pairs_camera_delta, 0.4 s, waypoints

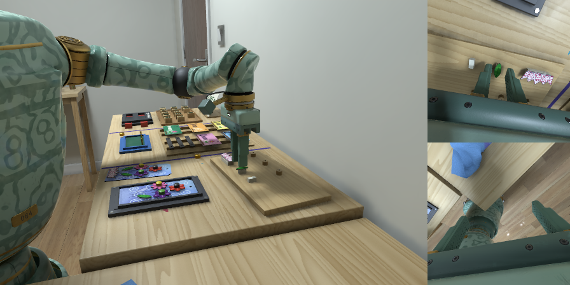R -256 11 248, 3 95 31, -30 30 -90, 110. L 59 37 704, 3 95 30, -34 -27 90, 25. Base. Camera 1103, -3 -95 -31

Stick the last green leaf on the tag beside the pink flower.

R: position x=+0 y=+0 z=+0 | L: position x=+0 y=+13 z=+4 | base forward=+0 left=+0 turn_left=+0.0
